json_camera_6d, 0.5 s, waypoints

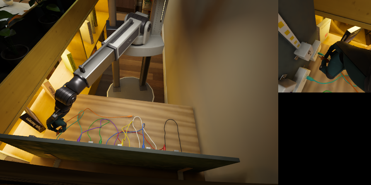R -411 209 720, 15 90 42, -97 6 22, 0, tips 19 38 104, 19 59 104, 7 32 69, -8 29 64, -17 31 56. Base. Camera 899, 9 -58 -81
{"arm": {"position": [-0.411, 0.209, 0.720], "rotation": [-0.167, 0.441, -0.882, -0.974, 0.063, 0.215], "gripper": 0.000, "thumb": [0.019, 0.038, 0.104], "index": [0.019, 0.059, 0.104], "middle": [0.007, 0.032, 0.069], "ring": [-0.008, 0.029, 0.064], "little": [-0.017, 0.031, 0.056]}, "base": [0.000, 0.000, 0.000]}

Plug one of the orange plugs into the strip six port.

{"arm": {"position": [-0.412, 0.217, 0.718], "rotation": [-0.166, 0.442, -0.882, -0.974, 0.065, 0.216], "gripper": 0.000, "thumb": [0.020, 0.048, 0.097], "index": [0.020, 0.053, 0.102], "middle": [0.007, 0.032, 0.069], "ring": [-0.008, 0.028, 0.063], "little": [-0.016, 0.031, 0.056]}, "base": [0.000, 0.000, 0.000]}
